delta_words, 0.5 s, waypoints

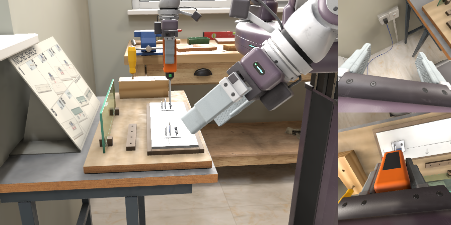R -3 201 1074, -1 100 0, 8 0 -100, 46. L 55 174 455, -69 69 19, 47 24 85, 94. Base. Camera 1190, 0 34 94, 100 1 0

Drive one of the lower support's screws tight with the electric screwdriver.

R right 1 down 6 close 10 L left 1 tipaway 0
